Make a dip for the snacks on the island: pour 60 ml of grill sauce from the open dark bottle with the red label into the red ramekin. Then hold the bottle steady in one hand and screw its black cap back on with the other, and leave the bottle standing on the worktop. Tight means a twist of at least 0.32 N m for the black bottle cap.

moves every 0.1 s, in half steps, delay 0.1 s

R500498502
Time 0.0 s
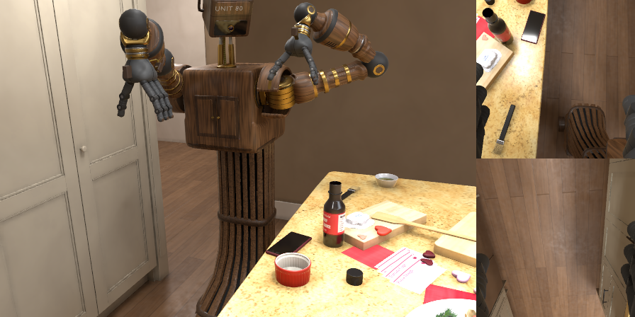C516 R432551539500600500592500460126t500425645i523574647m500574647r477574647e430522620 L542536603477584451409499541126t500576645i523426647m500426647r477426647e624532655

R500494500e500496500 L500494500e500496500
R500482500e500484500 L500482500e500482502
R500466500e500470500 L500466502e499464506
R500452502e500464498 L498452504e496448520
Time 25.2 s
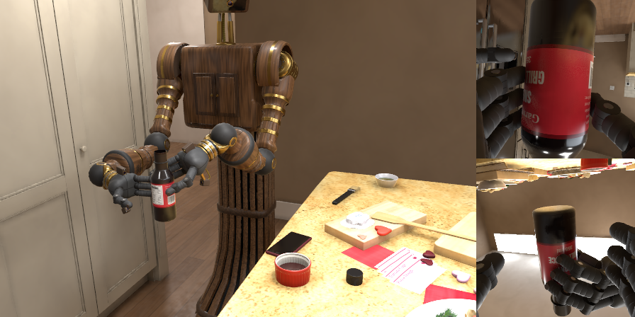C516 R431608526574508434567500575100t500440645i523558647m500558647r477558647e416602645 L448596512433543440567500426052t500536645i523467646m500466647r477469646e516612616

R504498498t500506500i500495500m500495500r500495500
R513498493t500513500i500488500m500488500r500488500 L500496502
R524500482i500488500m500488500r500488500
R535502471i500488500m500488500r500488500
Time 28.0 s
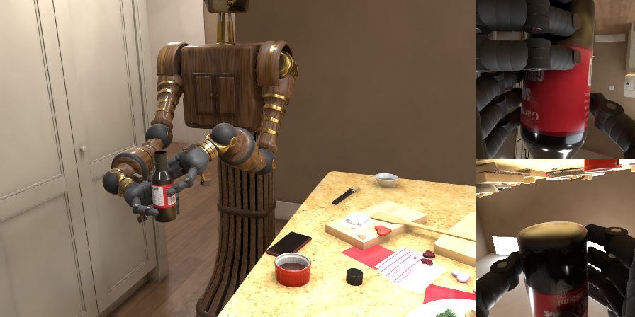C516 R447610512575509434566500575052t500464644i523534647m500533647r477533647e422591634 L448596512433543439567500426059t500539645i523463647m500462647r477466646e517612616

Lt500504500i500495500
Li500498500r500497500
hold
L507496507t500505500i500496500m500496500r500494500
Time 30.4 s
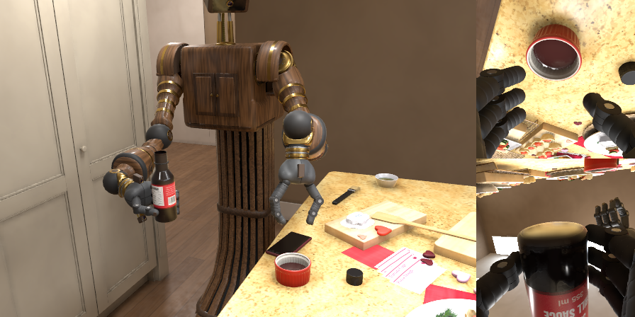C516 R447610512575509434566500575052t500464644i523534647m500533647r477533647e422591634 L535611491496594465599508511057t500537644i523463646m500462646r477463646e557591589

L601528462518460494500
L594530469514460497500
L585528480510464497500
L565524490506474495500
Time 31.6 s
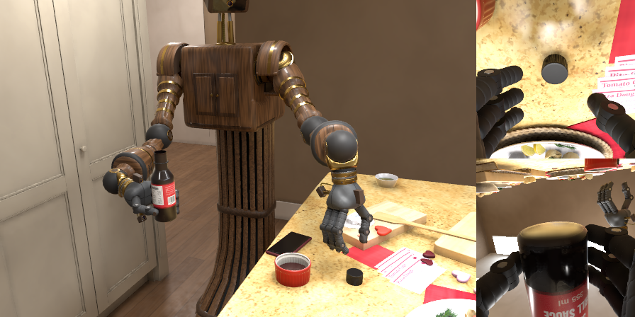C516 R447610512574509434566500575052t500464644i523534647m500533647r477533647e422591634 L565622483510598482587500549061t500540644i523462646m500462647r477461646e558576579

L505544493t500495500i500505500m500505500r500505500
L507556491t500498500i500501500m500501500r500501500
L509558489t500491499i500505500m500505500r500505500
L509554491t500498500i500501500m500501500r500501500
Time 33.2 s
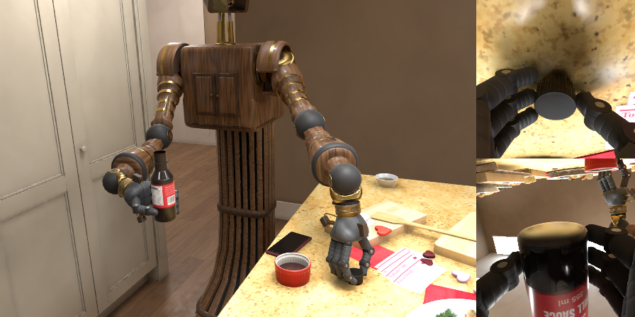C516 R446610513574509434567500575052t500464644i523534647m500533647r477533647e422591634 L567641479510598482587500549035t500527645i523476647m500474647r477477647e552570574

L502498502i500505500r500505500
Li500505500r500506500
Li500505500r500506500
Li500505500m500499501r500506500
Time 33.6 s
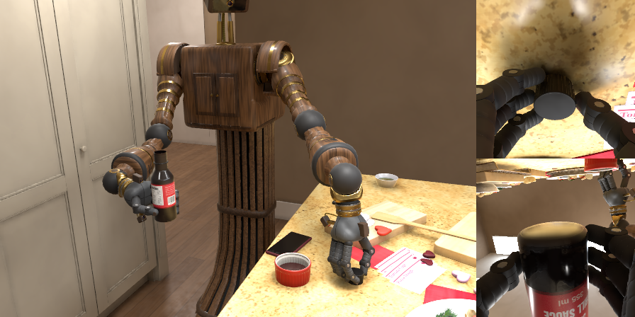C516 R447610512574509434566500575052t500464644i523534647m500533647r477533647e422591634 L567641479510598482587500549036t500527645i523482647m500473646r477483647e552570574

Li500505500r500506500
Li500505500r500503500
Li500505500r500500499
Li500506500r500500499
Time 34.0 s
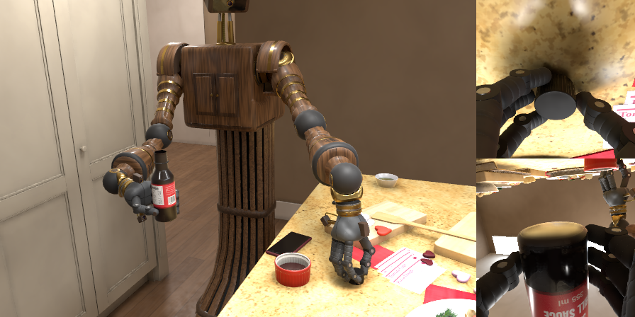C516 R447610512575509434566500575052t500464644i523534647m500533647r477533647e422591634 L567641479510598482587500549038t500527645i523487647m500472647r477487647e552570574

Lt500494498i500502499m500503499r500505498
Lt500485495i500505497m500508498r500510497
Lt500480493i500508496m500510497r500512496
Lt500482494
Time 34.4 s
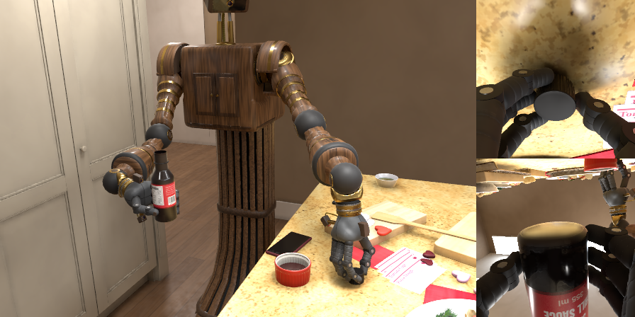C516 R447610512575509434566500575052t500464644i523534647m500533647r477533647e422591634 L567641479510598482587500549033t500525645i523489646m500474646r477488647e552570574

Lm500509498
hold
Lt500482494r500511496
Li500508497m500510498
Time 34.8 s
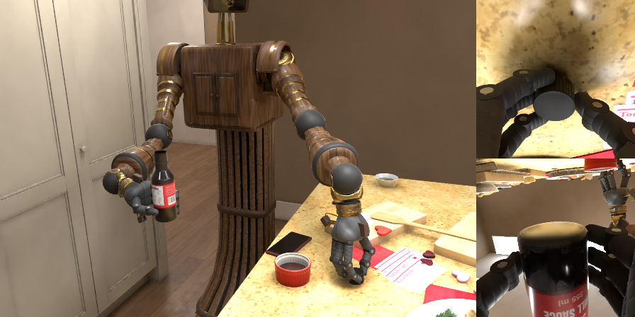C516 R447610512575509434566500575052t500464644i523534647m500533647r477533647e422591634 L567641479510598482587500549032t500525644i523490646m500474646r477488647e552570574

Lr500512496
Lt500481493m500511497
hold
L496498500r500513495
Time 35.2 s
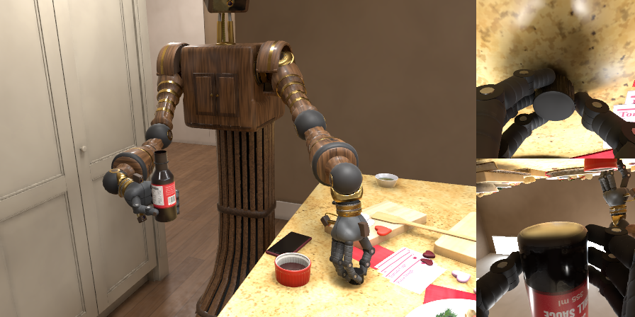C516 R447610512575509434566500575052t500464644i523534647m500533647r477533647e422591634 L567641479510598482587500549032t500524644i523490646m500474647r477488647e552570574

Lt500480493
Li500509496m500512496
Lt500479492
hold
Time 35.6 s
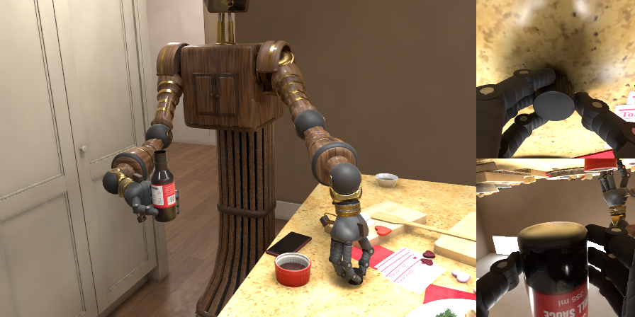C516 R447610512574509434566500575052t500464644i523534647m500533647r477533647e422591634 L567641479510598482587500549032t500524644i523490646m500475646r477488647e552570574

R500492502 L502494502t500478491r500514494
R500480502e500486500 L500482502i500510496m500513496e500484500
R500464502e500468500 L500466502e500464498
R500450502e502458500 L500452502t500478491e500458500
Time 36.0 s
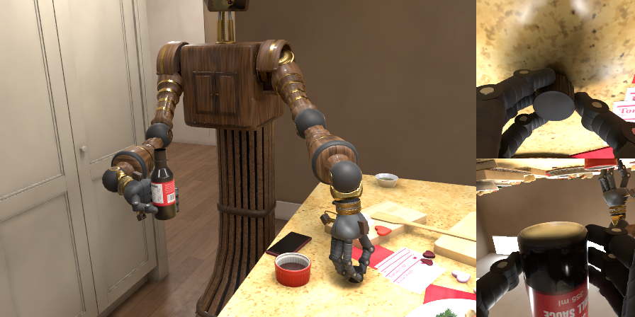C516 R446608512574509434566500575052t500464644i523534647m500533647r477533647e422590634 L567639479510598482587500549032t500524644i523490646m500475646r477488647e552569574

R500444504e502460502 L500444504e504464504
R502446502e502460502 L500448504e504462502
R502454502e502458500 L502456502e500458500
R500456500e500458500 L500458502e500456498
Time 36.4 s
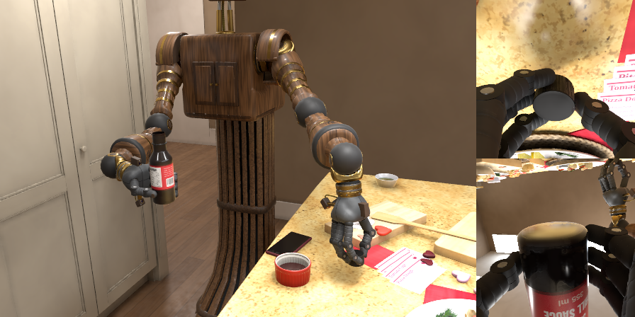C516 R447596513574509434566500575052t500464644i523534647m500533647r477533647e422581634 L567628479510598482587500549032t500524644i523490646m500475646r477488647e553561575

R500456500e500458500 L500456500e500456498
R500464502e498458500 L500464502e498454498
R500478504e498468500 L500480504e496464496
R500492504
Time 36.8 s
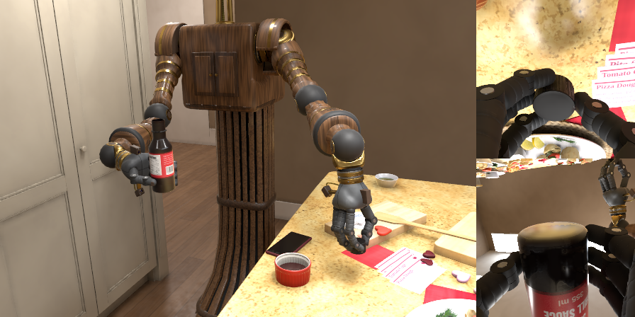C516 R447589512575509434566500575052t500464644i523534647m500533647r477533647e422572634 L567620479510598482587500549032t500524644i523490646m500475646r477488647e553551575

R498500500
R496498498
hold
L500496502
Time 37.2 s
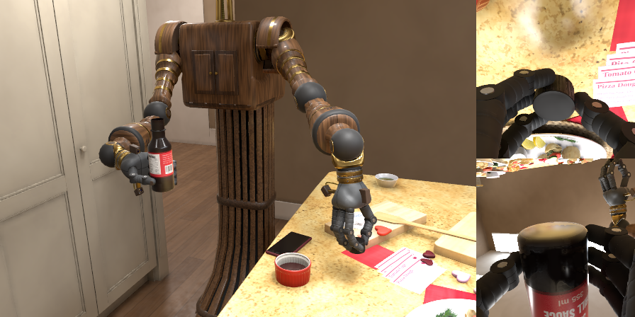C516 R446589512574509434567500575052t500464644i523534647m500533647r477533647e422570634 L567620479510598482587500549032t500524644i523490646m500475646r477488647e552549574

R500498504t500524494i500485496m500485496 L492490505502494502500
R498500504 L480482506504484502500
R488504503 L456468504504468504500
R478510504 L430456503506454503500
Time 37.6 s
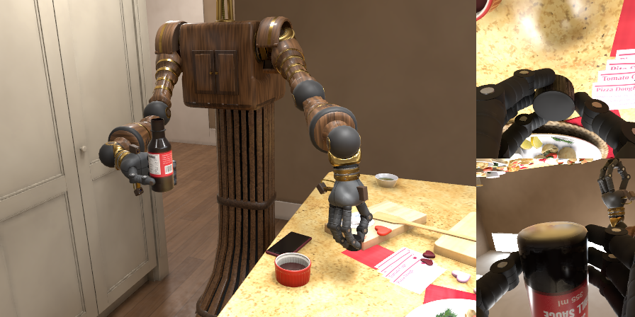C516 R446589513574509434566500575052t500464644i523534646m500533646r477533647e421570634 L564618480511598485583500556032t500524644i523490646m500475646r477488647e550548573

R474512506 L418448508506444501500
R474510506 L413446512504438500500
R474510506 L415448516502438500500
R474510506 L417446516500438500500
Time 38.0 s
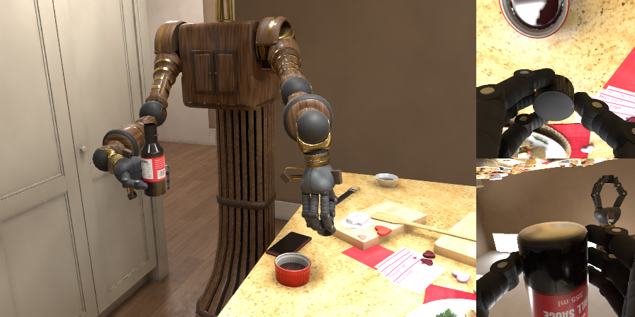C516 R440592513574509434566500575052t500464644i523534646m500533646r477533647e418569634 L546607481514599493552499586032t500524644i523490646m500475646r477488647e541544571

R476514506 L419448516498436500500
R478514504500502500500 L417448518498436500500
R484518501500506500500 L413444518498438500500
R492524499500508500500 L412440520496438502500
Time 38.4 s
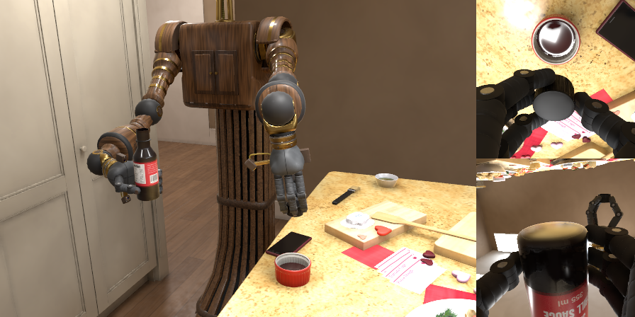C516 R435596514574509433567500574052t500464644i523534646m500533646r477533647e414568633 L528596484516599499507500600032t500524644i523490646m500475646r477488647e531541570

R505522493500510500500 L410436523496436502500
R515518491500512500500 L410434523498436504500
R523516490500512500500 L408428523498438504500
R523512490498512500500 L406428525498438504500
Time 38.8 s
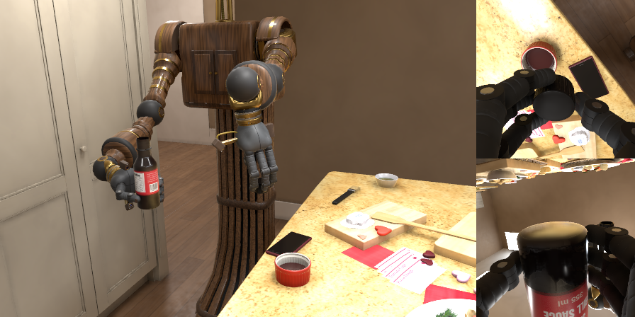C516 R437601512568509428573500569052t500464644i523534646m500533646r477533647e416569633 L508582488513599504460502592032t500524644i523491646m500475646r477488647e520534569

R523510490498514500500 L404426527498436502500
R523512490500514500500 L406426529498436502500
R523510492500512500500 L410432530498438502500
R522506494500510500500 L415436534496438502500
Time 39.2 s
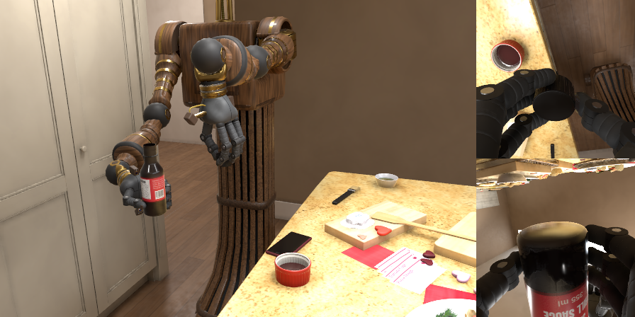C516 R441605509561509421579500561052t500464644i523534646m500533646r477533647e421571635 L486567493509599508423502563032t500524644i523491646m500475646r477488647e509521570

R516504495 L421444534494436501500
R514502495500504500500 L424454529494436501500
R506500495 L426462527496436500500
L430468529496438498500
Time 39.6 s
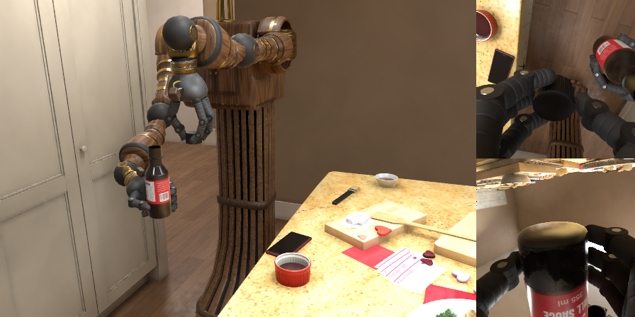C516 R445606508557508419582500558052t500464644i523534646m500533646r477533647e424572635 L469556499505600507402504520032t500524644i523491646m500475646r477488647e501512573

L433474530494438499500
R500496504 L435480530492438501500
L437486530492438501500
L440494528494438503500
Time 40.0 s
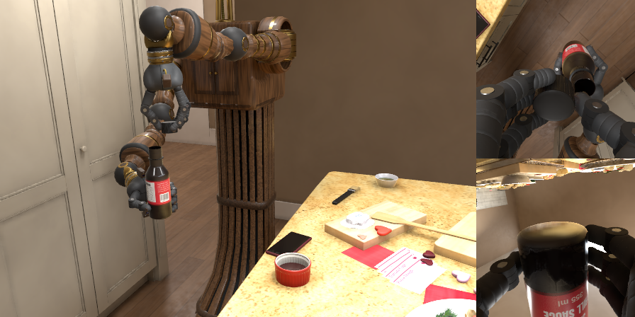C516 R445606508557508418582500557052t500464644i523534646m500533646r477533647e425572635 L454551505503600504404504474032t500524644i523491646m500475646r477488647e494508576

L446500525494442503500
L454506522496448502500t500478492i500509496m500514495
L468506519496460502500
L479506514498476502500
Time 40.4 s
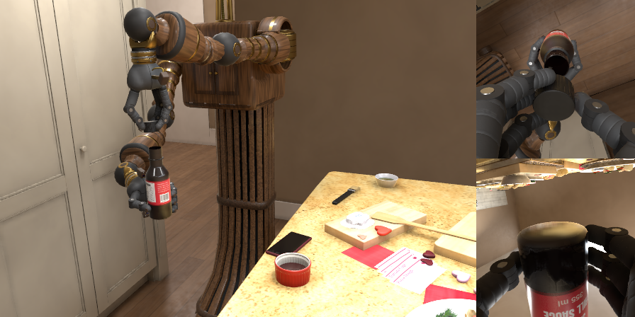C516 R445606508557509418582500557052t500464644i523534646m500533646r477533647e425572635 L442552510501600501422501437032t500524644i523491646m500475646r477488647e488511580

L491506507500488502500
L498500502
hold
hold
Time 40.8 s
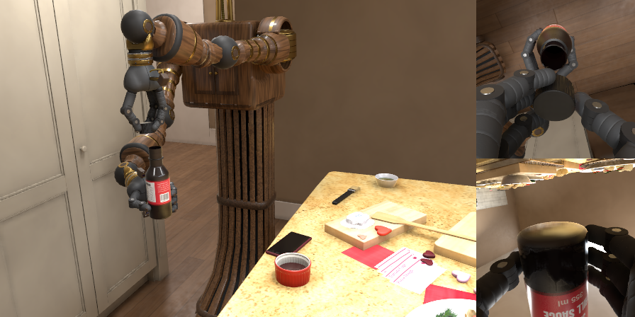C516 R445606508557509418582500557052t500464644i523534646m500533646r477533647e425572636 L440553511500600501428500431032t500524644i523491646m500475646r477488647e487514580

hold
hold
hold
R500496502 L504496502
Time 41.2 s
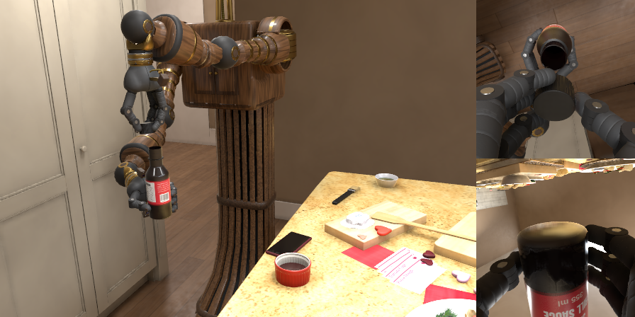C516 R445606508557509418582500557052t500464644i523534646m500533646r477533647e425572636 L440553511500600501428500431032t500524644i523491646m500475646r477488647e487514580

R502494502
hold
hold
hold
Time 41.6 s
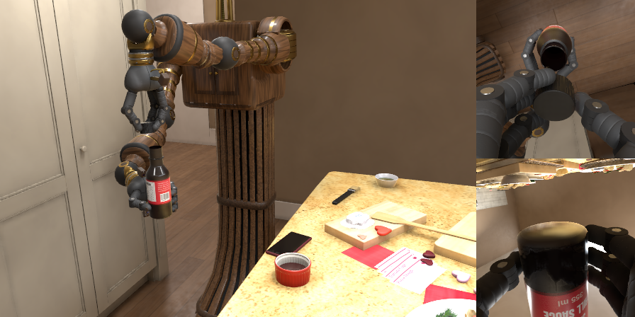C516 R445606508557509418582500557052t500464644i523534646m500533646r477533647e425573636 L441553511499600501428500431032t500524644i523491646m500475646r477488647e487514580

R500502504 L505510506495500494500
R503506508 L509524507491498489500
R503512510 L509534509489498485500
R505516512 L511536509488500483500
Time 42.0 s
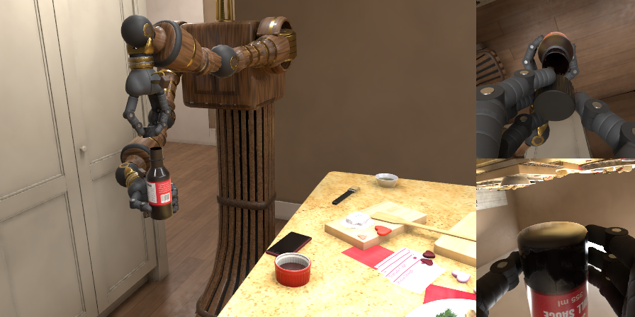C516 R445607509557509418582500557052t500464644i523534646m500533646r477533647e425573636 L442556511505600496428501430032t500524644i523491646m500475646r477488647e486520581

R505518514 L513538509488500483500
R505516512 L513536507488500483500
R505510508 L509528505491500487500
R503506506 L504518502493500493500
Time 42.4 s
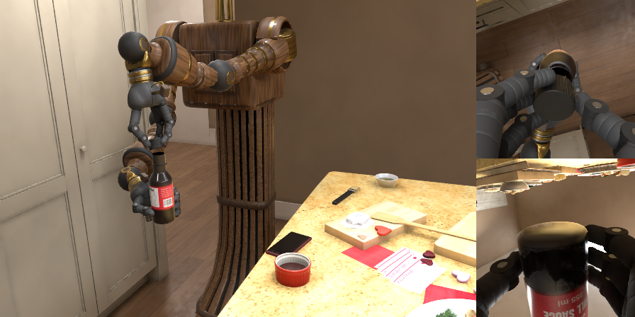C516 R446611511557508418582500557052t500464644i523534646m500533646r477533647e426575638 L445564512517598488429504430032t500524644i523491646m500475646r477488647e483532586

hold
R500498502i500486497m500486497r500486496
hold
hold
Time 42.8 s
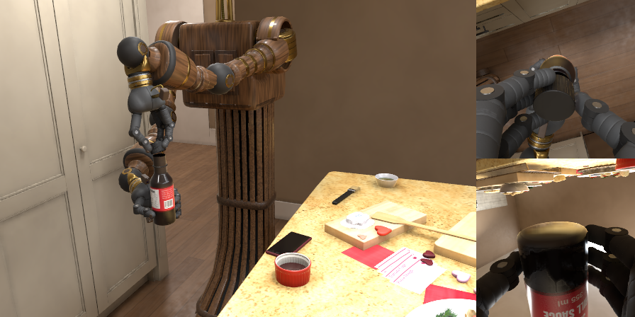C516 R446612512557508418582500557052t500464644i523534646m500533646r477533646e426575638 L445566512519597486429504430032t500524644i523491646m500475646r477488647e482534587

L500500502
L500504502
L502506500
L504504500
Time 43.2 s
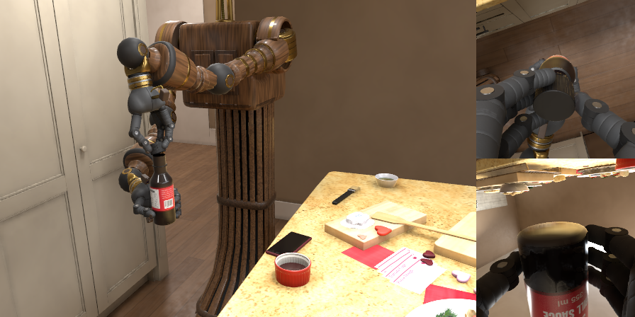C516 R446612512557509418582500557052t500464644i523534646m500533646r477533646e426575638 L445567512519597486429504430032t500524644i523491646m500475646r477488647e482534587

L506502497
L506502497
L506500497500500502500
L506500499502500504500
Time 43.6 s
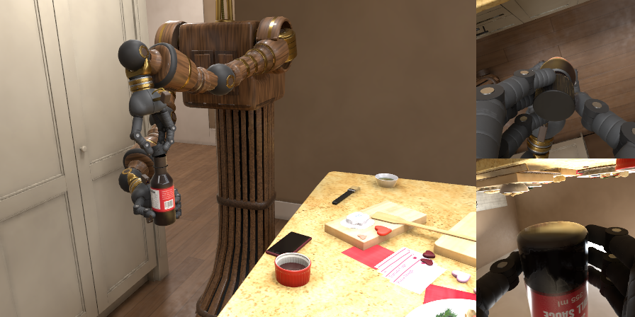C516 R446612511557509419582500558052t500464644i523534646m500533646r477533646e426575638 L446568511519597487429504430032t500524644i523491646m500475646r477488647e483535587

R500496504 L506500497507500507500
R498496502500500500500 L502502496511500509500
R498498500 L502504496513500513500
L502504498515500515500
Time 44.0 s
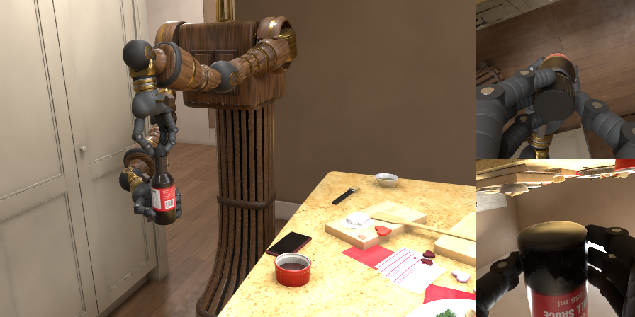C516 R446612512557509419582500558052t500464644i523534646m500533646r477533646e426575638 L447569511513599493428504430032t500524644i523491646m500475646r477488647e485532585

L504506500518500516500
L506504499518500516500
L506506499515500515500
L504506500513500515500
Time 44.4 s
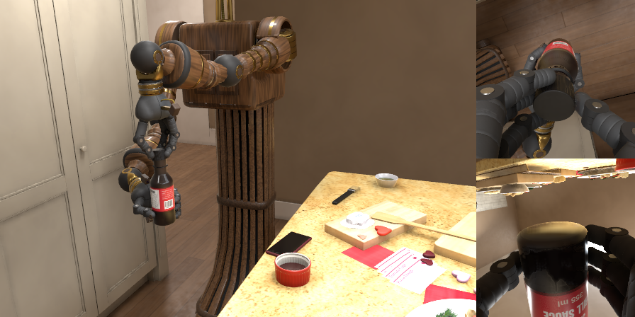C516 R446612512557509419582500558052t500464644i523534646m500533646r477533646e426575638 L447570510502600505428505431032t500524644i523491646m500475646r477488647e489527580

L504510500511500511500
L502510500507500507500
L500508502
L500510502
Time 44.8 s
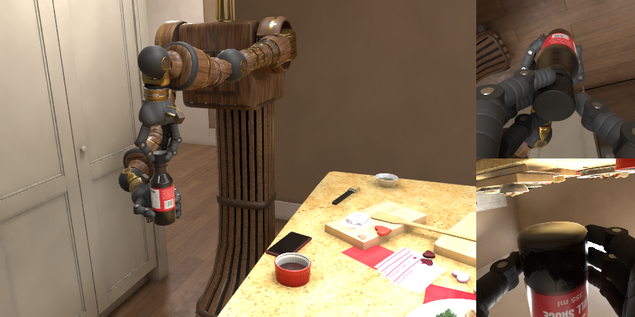C516 R446612511557509419582500558052t500464644i523534646m500533646r477533646e426575638 L447573510494599512428504431032t500524644i523491646m500475646r477488647e492523578

L500510502i500507497m500515495r500514494
L502512502
L502512502
hold
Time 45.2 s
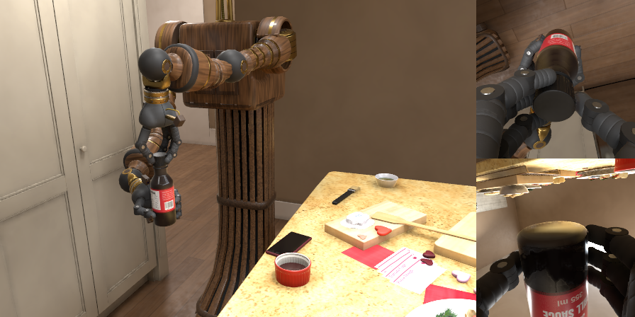C516 R446613512557509419582500558052t500464644i523534646m500533646r477533646e426575638 L447574510494599512428504431032t500524644i523491646m500475646r477489646e492524578

hold
R500498502500500500500 L500498504
hold
hold
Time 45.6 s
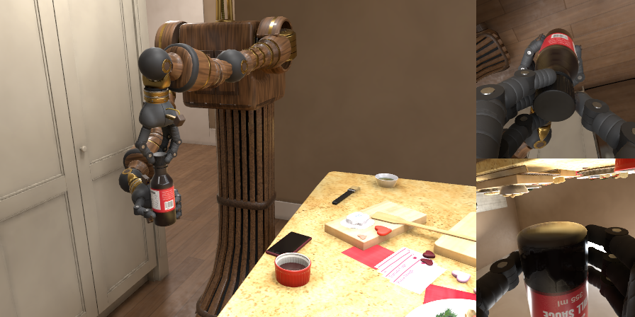C516 R446613512557509419582499558052t500464644i523534646m500533646r477533646e426575638 L447573510494599512428504431032t500524644i523491646m500475646r477489646e492524578

hold
hold
hold
L500500504492500497500t500483495i500504499m500511497r500510496
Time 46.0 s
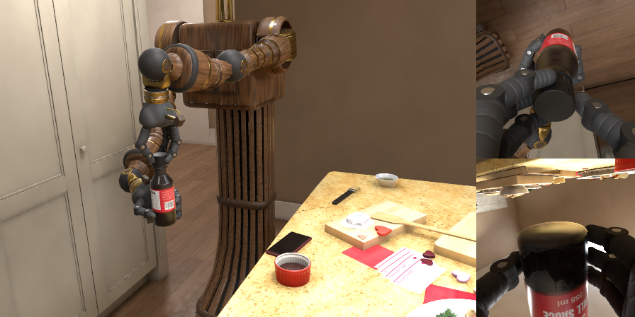C516 R446613512557509419582499558052t500464644i523534646m500533646r477533646e426575638 L447574510494599512428504431032t500524644i523491646m500475646r477489646e492524578

L500498504483500492500t500487496i500502499m500509497r500508497
R500496504 L499498506483500492500t500490498i500501500m500507498r500507498
L499496508487500493500t500492498i500501500m500506498r500506498
R502496502 L502498504492500497500t500493498i500499500m500505499r500505499
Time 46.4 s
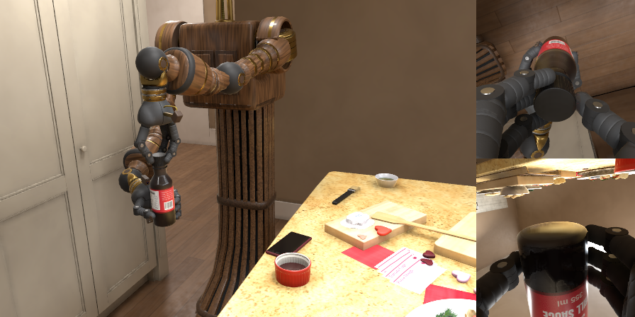C516 R446613512557510419582499557052t500464644i523534646m500533646r477533646e426575638 L446573511498600503427501431033t500525645i523490646m500475646r477489646e490533581

Lt500494498m500504499r500504499
hold
Lt500495499m500503500r500503500
R500496502 L500498502498506498500t500492498m500504499r500504499
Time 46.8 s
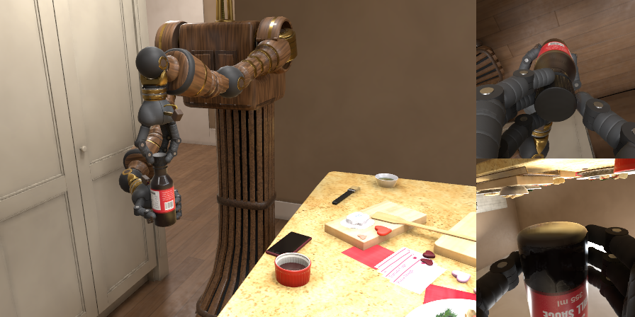C516 R446613512557510419582499558052t500464644i523534646m500533646r477533646e426575638 L447574510499600501427500431034t500526645i523490646m500475646r477489646e490536582

L500498504498542498500t500485495i500504498m500508498r500507497
R498496504 L498500504500580500500t500476491i500509497m500513497r500512496
L498502502500598500500t500476490i500510496m500513496r500512496
L500500500498600500500m500514496
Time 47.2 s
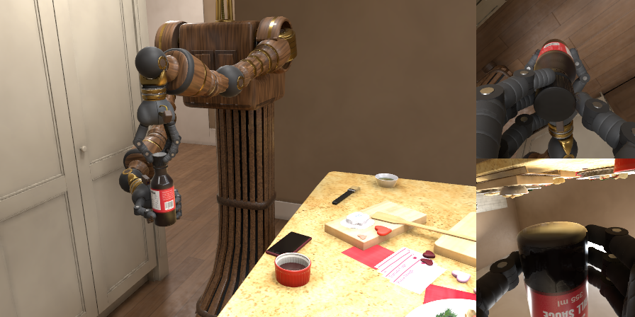C516 R446613512557510419582499558052t500464644i523534646m500533646r477533646e426575638 L447574511500600501406500465032t500525645i523491646m500475646r477490646e490536582

R500496500 L500500502498602500500t500477491
L500500504498602500500
L500498504500602502500
L500498502500602502500
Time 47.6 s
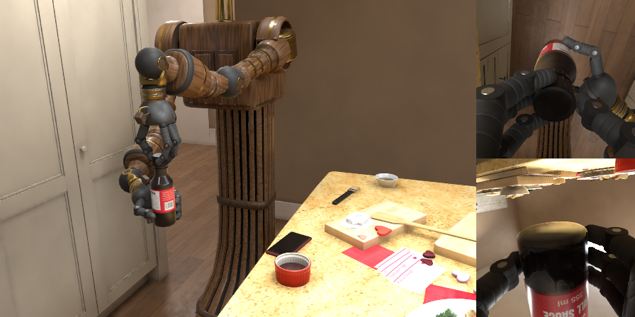C516 R446613512557510419582500557052t500464644i523534646m500533646r477533646e426575638 L447574511500600500408500539032t500524645i523491646m500475646r477490646e490536582

L502500502498602500500
L502500502498602500500
L500500502500600500500
L500500502500600502500
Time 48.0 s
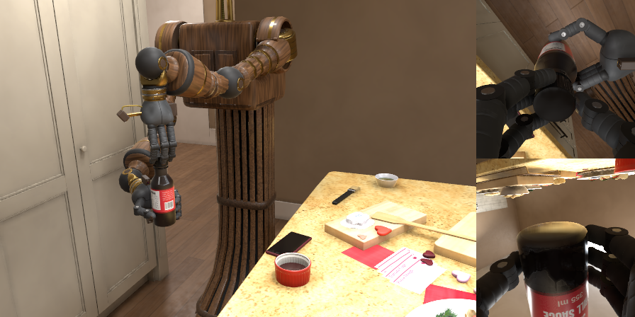C516 R446613512557510419582500557052t500464644i523534646m500533646r477533646e426575638 L447574511500600500461500592032t500524645i523491646m500475646r477490646e490537582

L500500502500602502500
L502500502500602500500
L502498504498602500500
L502498504500602502500
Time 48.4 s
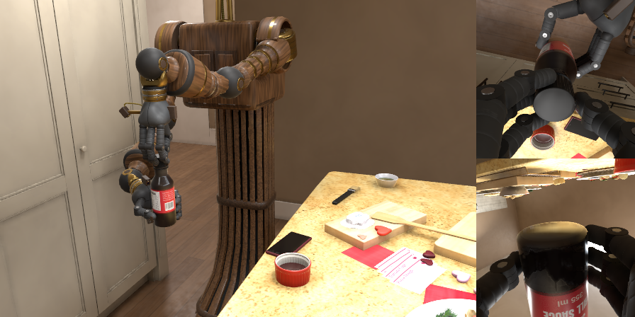C516 R447613512557510419582499558052t500464644i523534646m500533646r477533646e426575638 L447574511500600500535500594032t500524645i523491646m500475646r477490646e490537582

R498496502 L500500502500602500500
L498500500500602500500
L498500500500602500500
L500500500500602500500
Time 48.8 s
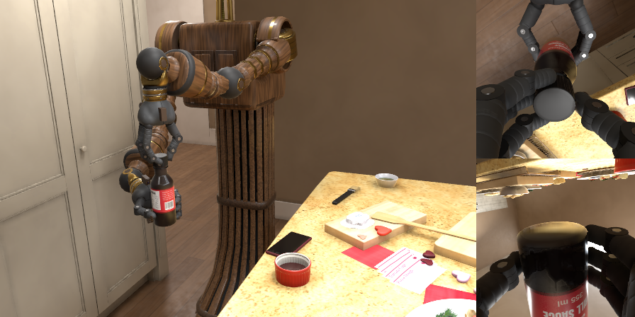C516 R446613512557510419582499557052t500464644i523534646m500533646r477533646e426575638 L447574511500600500590500543032t500524645i523491646m500475646r477490646e490537582

L502500502500600500500
L504498504500594500500
L504500502500584500500
L502500500500572500500
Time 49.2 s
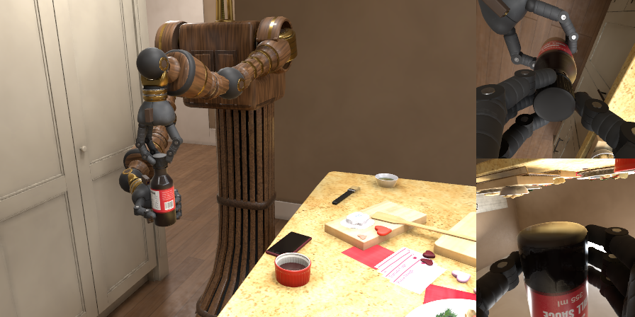C516 R446613512557510419582499557052t500464644i523534646m500533646r477533646e426575638 L447574511499600500596501472032t500524645i523491646m500475646r477490646e490537582

L502500500500560498500
L500500502500552498500
L500500502500548500500
L502498502500546500500
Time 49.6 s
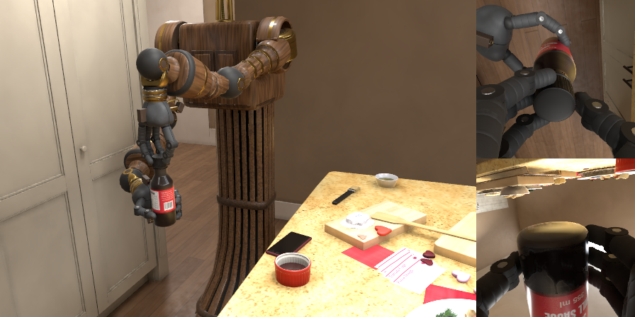C516 R446613512557510418582499557051t500464644i523534646m500533646r477533646e426575638 L447574510499600500575501434032t500524645i523491646m500475646r477490646e490537582

L502498502500544498500
L502500502500544498500
L500500502498542498500
L500500502498532500500
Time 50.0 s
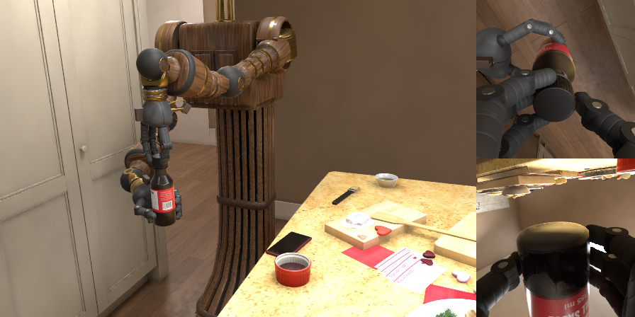C516 R446613512556510418583500556050t500465644i523534646m500533646r477532646e426576638 L447574510499600501551501414032t500524645i523491646m500474646r477491646e490536582

L500498502500522500500i500508497m500515496r500510497
L502498502500516498500
L502498502498516498500
L502500502498516498500
